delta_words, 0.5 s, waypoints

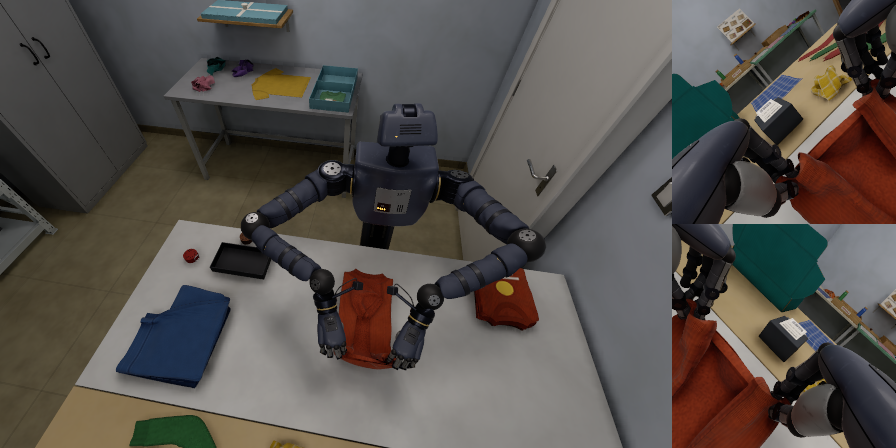R 26 957 286, 10 96 -25, 19 -26 -95, 0, tips 16 39 125, 24 52 126, 7 51 127, -12 47 122, -27 49 109. L 183 956 262, -17 96 -21, 45 26 85, 0, tips 15 -38 124, 23 -51 126, 4 -51 125, -12 -47 122, -28 -49 109. Base. Camera 1908, 1 78 63, 100 -2 0

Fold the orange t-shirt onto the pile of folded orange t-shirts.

R right 4 up 9 away 18 tipnear 1 ccw 1t503537481i495481491m498487493r500500500l499500500 L right 3 up 9 away 19 tipaway 0t505465482i496521490m501510495r500500500l500500500 B500500500
